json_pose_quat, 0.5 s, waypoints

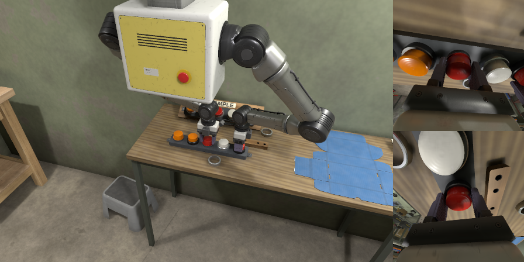R 220 -210 54, 0 0 -100, 100 0 0, 51. L 215 -54 54, 0 0 -100, 0 -100 0, 47. Base. Camera -797 -351 914, 75 26 -61, 32 -95 -1
{"right": {"position": [0.220, -0.210, 0.054], "rotation": [0.001, -0.707, -0.707, -0.001], "gripper": 0.051}, "left": {"position": [0.215, -0.054, 0.054], "rotation": [0.000, -1.000, 0.000, 0.001], "gripper": 0.047}, "base": [0.000, 0.000, 0.000]}

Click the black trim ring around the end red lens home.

{"right": {"position": [0.221, -0.211, 0.035]}, "left": {"position": [0.215, -0.054, 0.053], "gripper": 0.042}}
